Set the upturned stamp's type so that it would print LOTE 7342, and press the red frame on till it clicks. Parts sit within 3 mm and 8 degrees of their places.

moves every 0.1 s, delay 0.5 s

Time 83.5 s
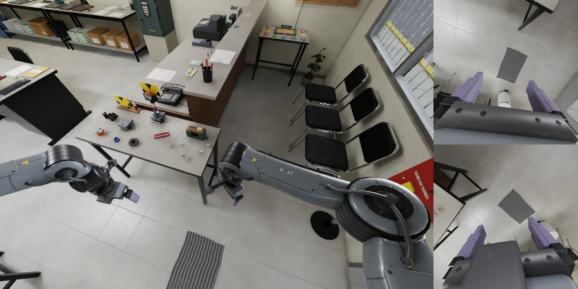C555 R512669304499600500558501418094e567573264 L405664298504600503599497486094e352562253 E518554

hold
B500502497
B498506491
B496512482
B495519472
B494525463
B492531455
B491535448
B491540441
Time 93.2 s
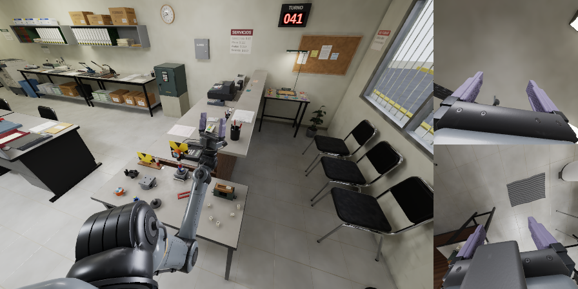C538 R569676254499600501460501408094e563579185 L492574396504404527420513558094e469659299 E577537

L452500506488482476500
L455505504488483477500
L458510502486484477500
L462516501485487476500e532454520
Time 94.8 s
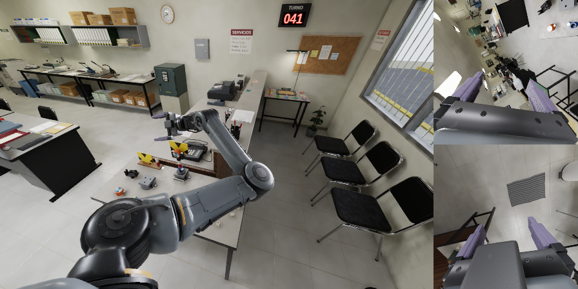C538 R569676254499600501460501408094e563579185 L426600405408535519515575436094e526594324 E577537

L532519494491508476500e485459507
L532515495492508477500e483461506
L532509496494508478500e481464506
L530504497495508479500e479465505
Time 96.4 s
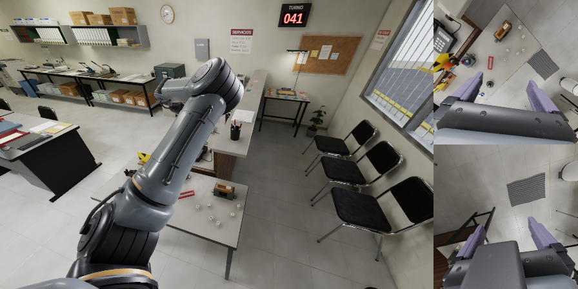C538 R569676254499600501460501408094e563579185 L469619399513599505525501403094e499529334 E577537

L510491499501504491500e480491500
L509491499501504491500e482492501
L508492499501503492500e483493500
L508493500501503493500e485494500
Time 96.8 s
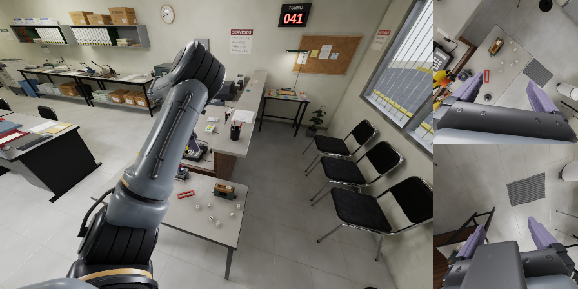C538 R569676254499600501460501408094e563579185 L475615398530595504517499402094e489522335 E577537

L507494499501503494500e486496500
L506494499501503494500e487496500
L505495499501502495500e489497500
L504495500501502496500e491497500
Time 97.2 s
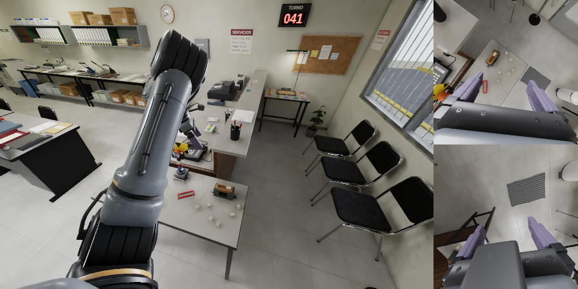C538 R569676254499600501460501408094e563579185 L479611398543590503511498401094e480518335 E577537

L504495500501502496500e492498500
L503496500e493498500
L502497500500501498500
hold
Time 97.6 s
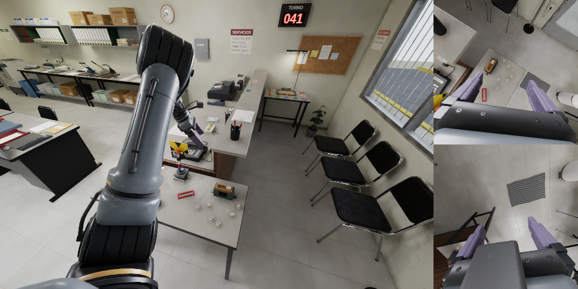C538 R569676254499600501460501408094e563579185 L482608398551586502507499400094e474515335 E577537

L501499500500500499500
hold
L500500500
hold
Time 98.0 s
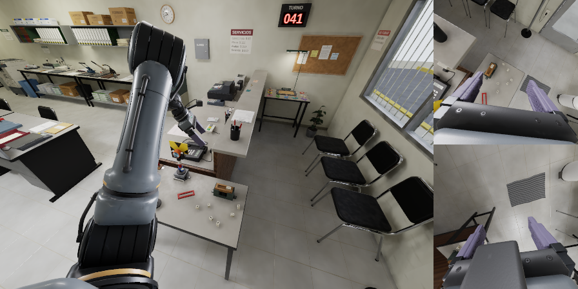C538 R569676254499600501460501408094e563579185 L484607398555583502504500400094e470514335 E577537

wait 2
R500501500 L500502500
R500504500e500506499 L500504500e500504499
R500508500e500510499 L500508500e500508499
R500511499e500512500 L500511500e500511499
R500513500e500513500 L500513500e500513499
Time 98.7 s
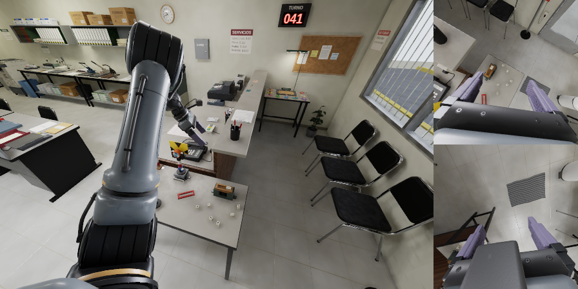C538 R569676254499600501460501408094e563579185 L484606398557582502504500400094e469514335 E577537

R500517500e500517500 L500516500e500517499
R500520500e500520500 L500519500e500520499
R500522500e500522500 L500522500e500521500
R500524500e500522500 L500524500e501522502
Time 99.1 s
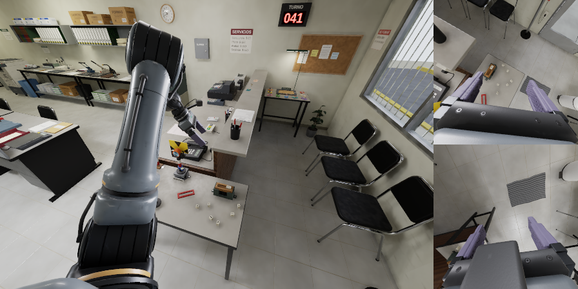C538 R569676254499600501460501408094e563579185 L484606398557582502504500400094e469514335 E577537

R500524500e500522501 L500525500e501522502
R500522500e500521500 L500523499e500521501
R500520500e500520500 L500520500e500520500
R500521500e500521500 L500520500e500520500
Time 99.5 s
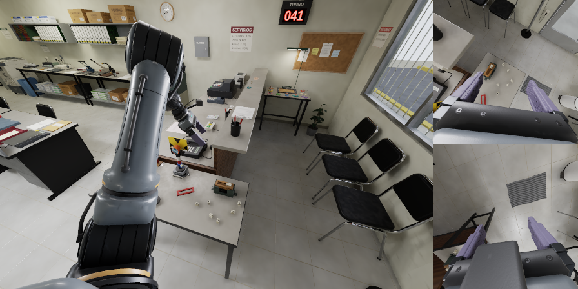C538 R569676254499600501460501408094e563579185 L484606398557582502504500400094e469513335 E577537

R500521500e500521500 L499521500e500520500
R500518500e500519500 L499519500e500519500
R500517500e500518500 L500517500e500518499
R500519500e500519500 L501519500e501519500
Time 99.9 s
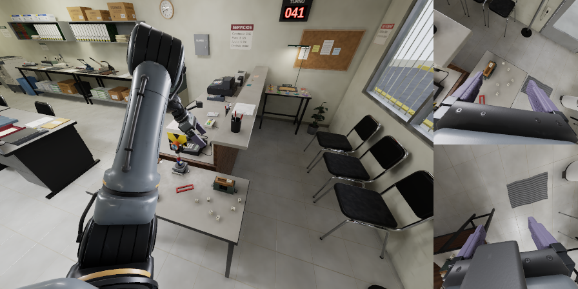C538 R569678254499600501460501408094e563580186 L484608398557582502504500400094e469514336 E577537

R500519500e500519500 L500520500e500520500
R500520500e500520500 L500521500e500520500
R500520500e500520500 L500520500e500520500
R500520500e500520500 L500519500e500520499
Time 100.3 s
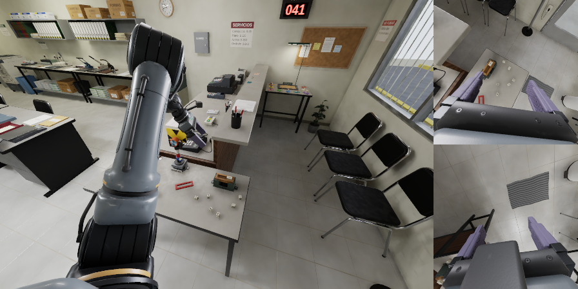C538 R569678254499600501460501408094e563581185 L484608398557582502504500400094e469515336 E577537

R500520500e500520500 L500520500e500521500
R500520500e500520500 L500520500e500520500
R500520500e500520500 L500520500e500519500
R500519500e500519500 L500519500e500519500
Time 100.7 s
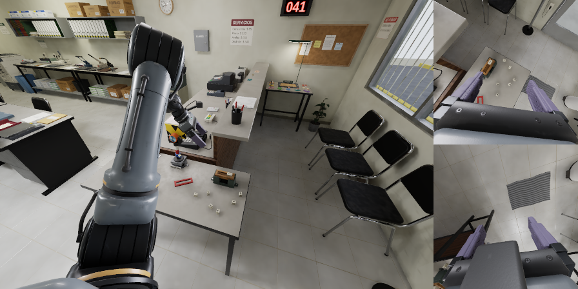C538 R569678254499600501460501408094e563580185 L484608398557582502504500400094e469514336 E577537

R500519500e500519500 L500519500e500519500
R500519500e500519500 L500519500e500519500
R500519501e500519500 L500519500e500519500
R500519500e500519500 L500519500e500519500
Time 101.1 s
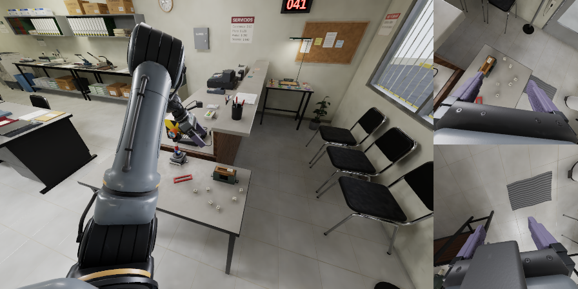C538 R569678254499600501460501408094e563580185 L484608398557582502504500400094e469514336 E577537

R499518500e500519500 L500518500e500519500
R500518500e500519500 L500518500e500519499
R500520500e500520500 L500520500e500520500
R500520500e500519500 L500520500e500520500
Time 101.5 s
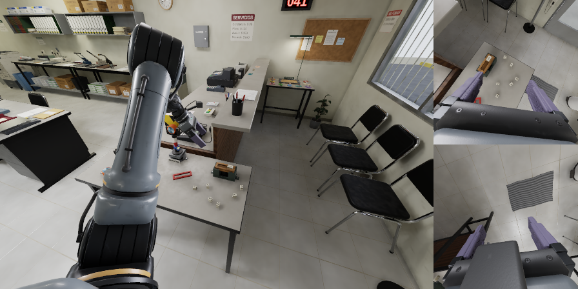C538 R569678254499600501460501408094e563580185 L484608398557582502504500400094e469514336 E577537

R500520500e500520500 L500520500e500520500
R500520500e500520500 L500520500e500520500
R500520500e500520500 L500520500e500520500
R500519500e500520500 L500519500e500520500
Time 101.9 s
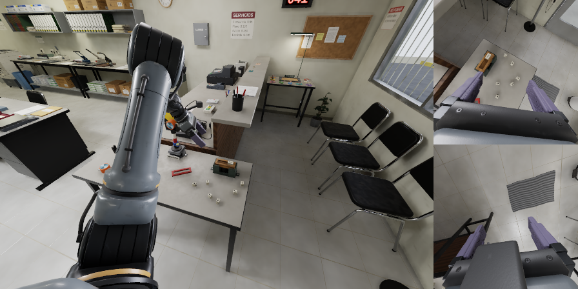C538 R569678254499600501460501408094e563580185 L484608398557582502504500400094e469514335 E577537

R500520500e500520500 L500520500e500520500
R500520500e500520500 L499520500e500520500
R500519500e500520500 L500519500e500520500
R500520500e500520500 L500520500e500520500
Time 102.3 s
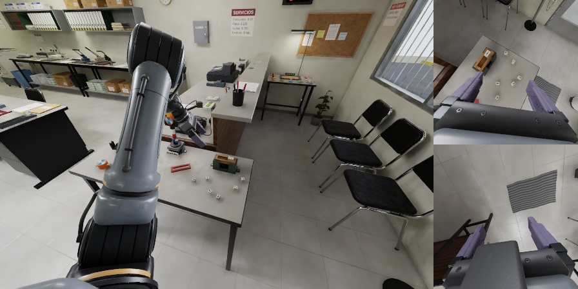C538 R569678254499600501460501408094e563580185 L484608398557582502504500400094e469514335 E577537

R500520500e500520500 L500520500e500520500
R500520500e500520500 L500520500e500520500
R500520500e500520500 L500520500e500520500
R500518500e500519500 L500518500e500519499
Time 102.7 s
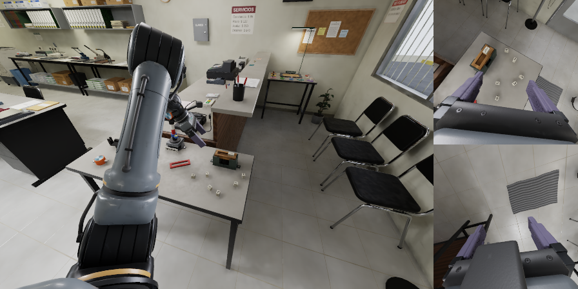C538 R569678254499600501460501408094e563580185 L484608398557582502504500400094e469514336 E577537

R500515500e500517499 L500515500e499518498
R500512500e500514499 L500512500e499515497
R500510500e500510500 L500510500e499511499
R500507500e500506500 L500506500e500506500
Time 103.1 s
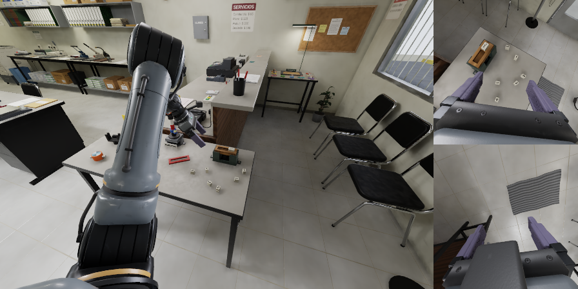C538 R569678254499600501460501408094e563580185 L484608398557582502504500400094e469514336 E577537

Re500504500
hold
L500501500
hold
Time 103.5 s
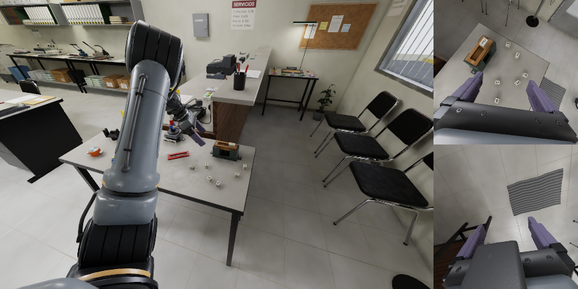C538 R569676254499600501460501408094e563579185 L484606398557582502504500400094e469513335 E577537

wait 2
R500504500 L500504500
R500511500e500510500 L500511500e500510501
R500519500e500518500 L500519500e500518500
R499524499e500523500 L500524500e501522501
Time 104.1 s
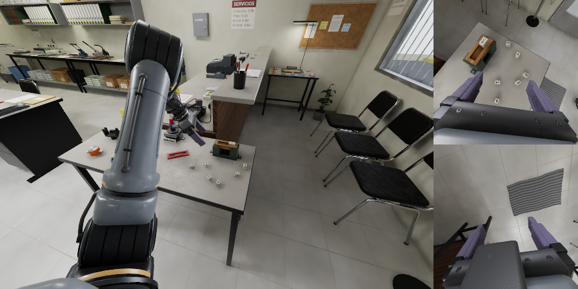C538 R569676254499600501460501408094e563580185 L484606398557582502504500400094e469514335 E577537

R500523500e500522500 L500524500e501521502
R501520501e500520500 L500521500e500520500
R500519501e500519500 L500519500e500520499
R500520500e500520500 L500520500e500520499
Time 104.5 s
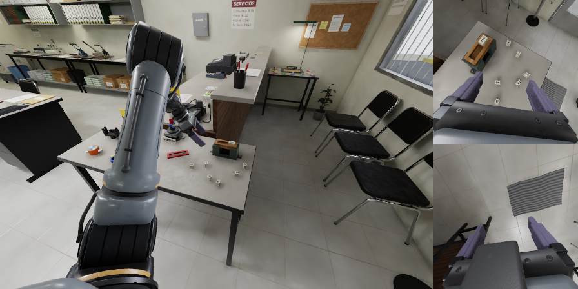C538 R569677254499600501460501408094e563579185 L484607398557582502504500400094e469513335 E577537

R500519500e500519500 L500519500e500519499
R500513500e501515499 L500513500e499517497
hold
hold
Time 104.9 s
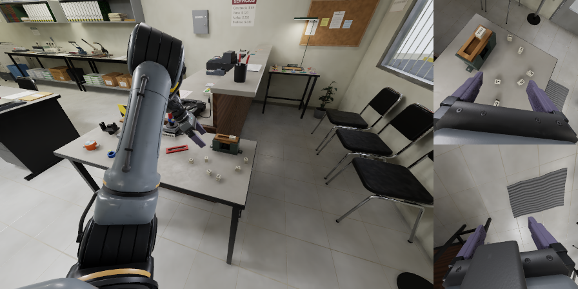C538 R569678254499600501460501408094e563580185 L484608398557582502504500400094e469514336 E577537

hold
hold
hold
L501509506500500500460
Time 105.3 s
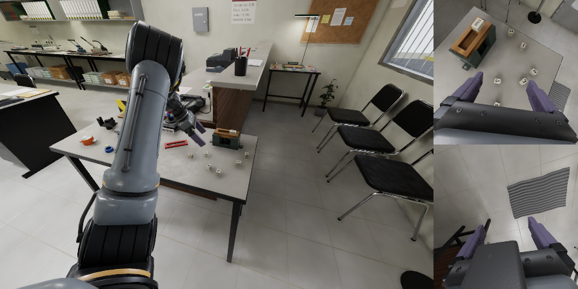C538 R569676254499600501460501408094e563579185 L484606398557582502504500400094e469513335 E577537

L502518512501500500460
L502524512501500500460
L502525507
L501520503
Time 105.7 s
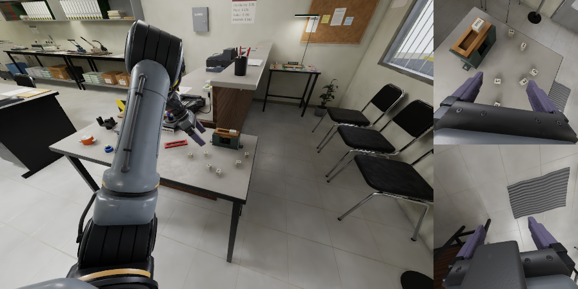C538 R569676254499600501460501408094e563579185 L484606398557582502504500400094e469514335 E577537

L500513501500500500460
L500507500500500500471
L500504500
L500502500
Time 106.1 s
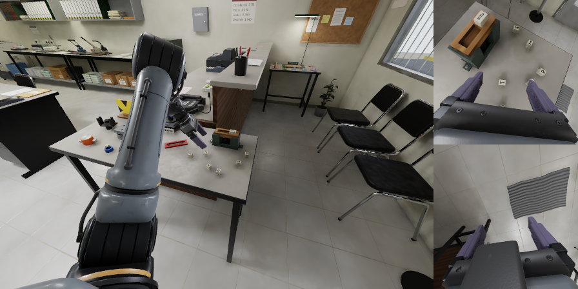C538 R569676254499600501460501408094e563579185 L485614402557582502504500400088e469518339 E577537

L500501500
hold
hold
L503511500500498500500
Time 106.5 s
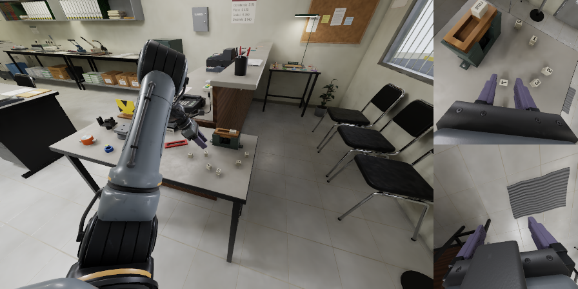C538 R569676254499600501460501408094e563579185 L485619402557582502504500400038e469522342 E577537

L505521500500497500500
L504522500
L501518500
L500515500
L500513500
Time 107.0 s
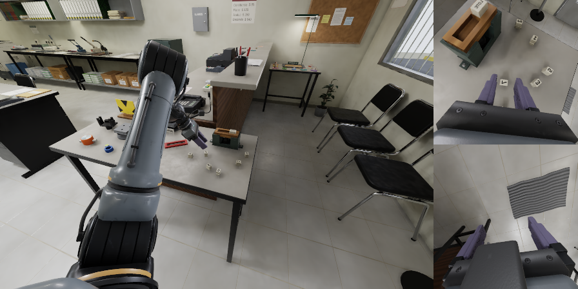C538 R569676254499600501460501408094e563579185 L485620402557582503504501400038e469522343 E577537

L500508500
hold
L500500500
hold
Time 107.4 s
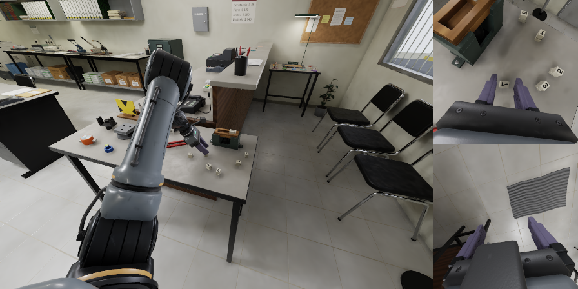C538 R569676254499600501460501408094e563579185 L486629402557582504506500400038e471526346 E577537

L500500500500500500462
hold
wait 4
L500498500
L500488500e497492495
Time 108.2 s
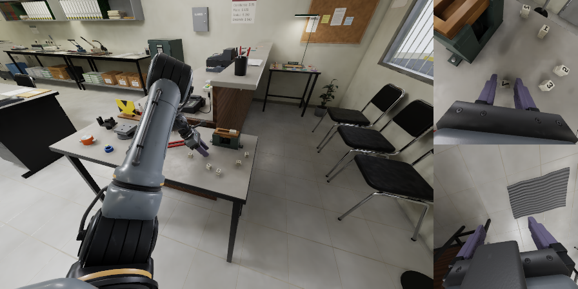C538 R569676254499600501460501408094e563579185 L486632402557582504506500400038e471528347 E577537

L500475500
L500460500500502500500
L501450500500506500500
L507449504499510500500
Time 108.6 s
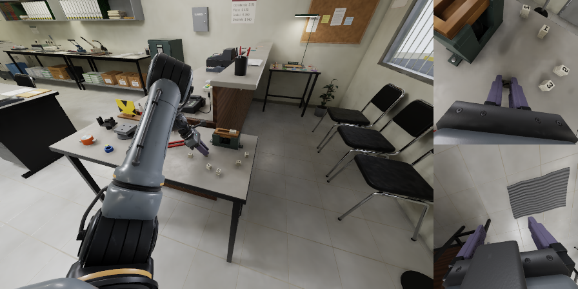C538 R569676254499600501460501408094e563579185 L486632402557582504506500400019e471528347 E577537

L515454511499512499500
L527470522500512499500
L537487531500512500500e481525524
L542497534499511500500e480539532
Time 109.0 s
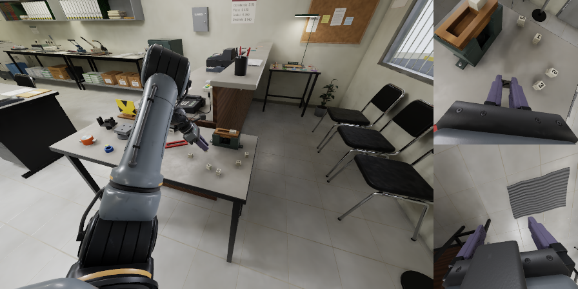C538 R569676254499600501460501408094e563580185 L487621402557582503505501400019e470522343 E577537

L541500534500510499500e482550535
L534501529501508499500e486552532
L525502522500506499500e491547522
L516505515500503499500e497533514
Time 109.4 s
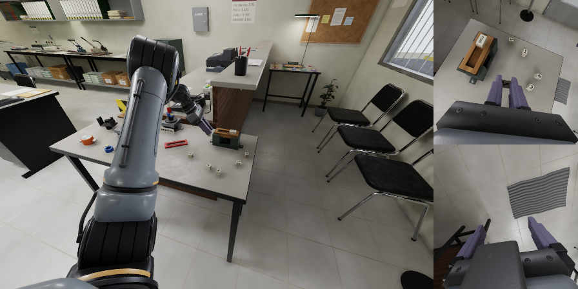C538 R569676254499600501460501408094e564580185 L493602407556582493488500401019e465520342 E577537

L509508508500501499500
L504509504
L502508501
L500506500
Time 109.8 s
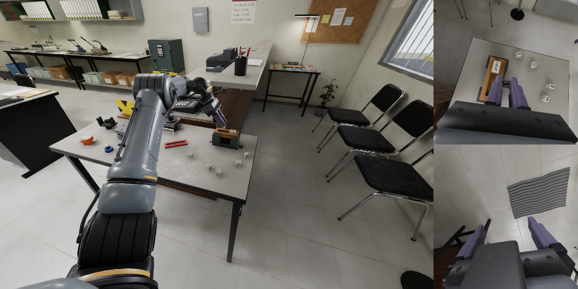C538 R569676254499600501460501408094e563579185 L510601421554582484472499404019e457541356 E577537

L500504500
L500503500
hold
L500501500
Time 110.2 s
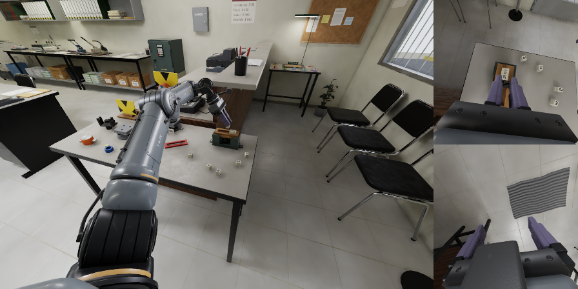C538 R569676254499600501460501408094e563580185 L515604426554582482469499405019e456551361 E577537

hold
hold
hold
L500505500501500500500
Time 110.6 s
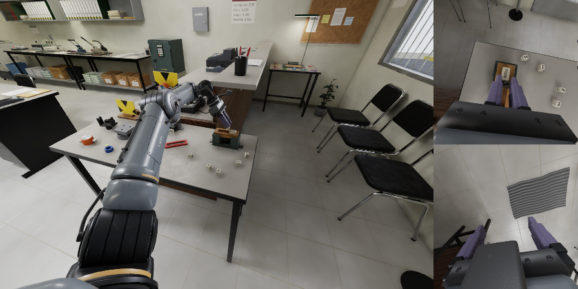C538 R569676254499600501460501408094e563580185 L515606426554582482469499405019e457551361 E577537

L499509501
L499509500
L500508500
L500506500
L500505500
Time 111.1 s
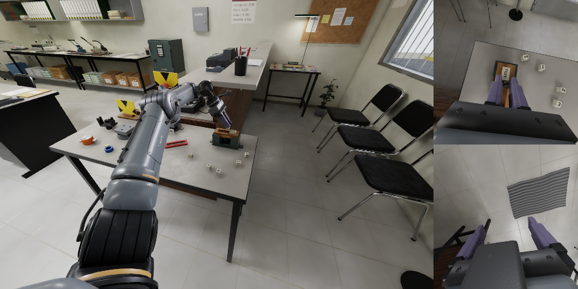C538 R569676254499600501460501408094e563580185 L515607426555582482469499405019e457551361 E577537

L500505500
L501505500
L502505500
L503504499
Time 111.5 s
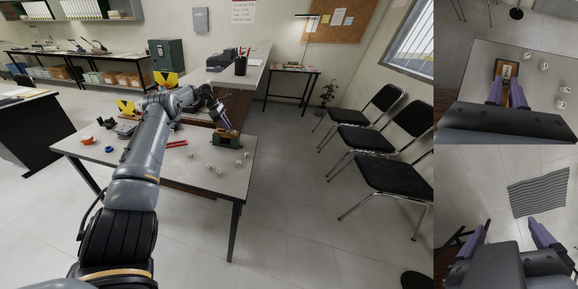C538 R569676254499600501460501408094e563580185 L515611426554582483469500405019e458552361 E577537

L502503499
hold
hold
L500500500500500500519
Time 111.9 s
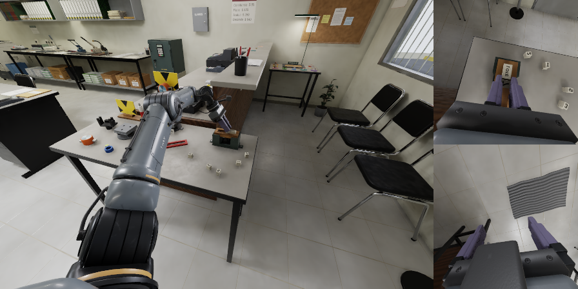C538 R569676254499600501460501408094e563580185 L515613426554582482469500405019e458552361 E577537

hold
hold
hold
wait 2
L500494499
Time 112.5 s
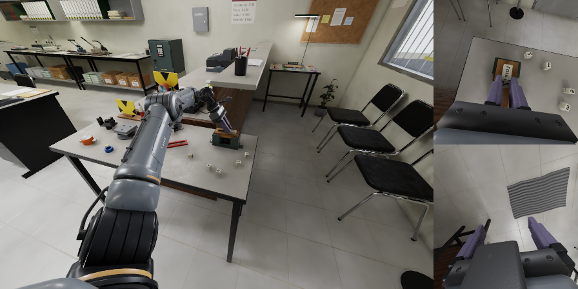C538 R569676254499600501460501408094e563580185 L516614426554582482469500405019e459553361 E577537

L499483498500499501500
L498480493500496501500
L494486484500492501500e514453479
L489492478500488501500e522444470
